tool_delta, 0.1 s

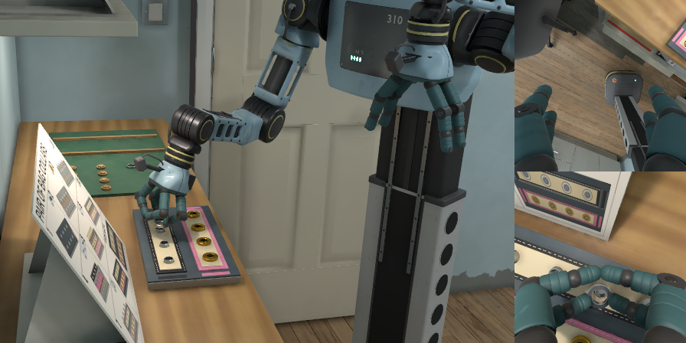R -185 591 1290, -34 91 -25, -58 1 82, 0, tips 19 -6 109, 19 7 108, -19 17 109, -19 -18 109. L 251 285 1006, 0 100 0, -72 0 70, 112, tips 19 66 131, 19 -66 131, -19 -66 131, -19 66 131. Base. Camera 1494, 2 34 94, 100 -5 0

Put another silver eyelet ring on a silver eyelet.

R501502501500500500501t500502499i500499499m500498499r500502499 L500500500500500500500 B500500500
